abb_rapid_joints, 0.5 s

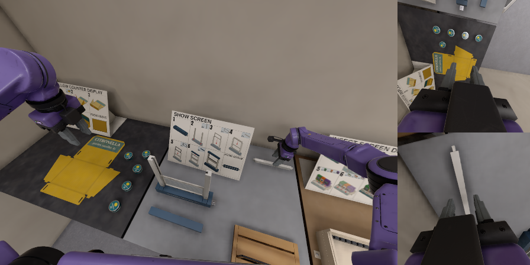R joints 90 45 50 62 101 63 -88, 576 -394 60, 2 8 -100, -98 21 0, 46. L joints 135 83 70 116 -22 -144 -13, 401 392 417, 2 8 -100, -98 22 0, 36. Torso joints 835. Base. Camera 128 5 768, 66 4 -75, 6 -100 0
T_ROB_R: MoveAbsJ [89.9,44.8,49.7,62.0,100.5,62.6,-87.6], vmax, fine, tool0;
T_ROB_R: g_MoveTo 46.4;
T_ROB_L: MoveAbsJ [134.8,82.8,69.6,115.7,-22.0,-143.8,-13.0], vmax, fine, tool0;
T_ROB_L: g_MoveTo 35.8;
Set_torso [834.5];
Set_base [0.0,0.0,0.0];

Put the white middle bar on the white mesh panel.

T_ROB_R: MoveAbsJ [84.1,42.3,51.4,56.7,102.6,59.9,-89.3], vmax, fine, tool0;
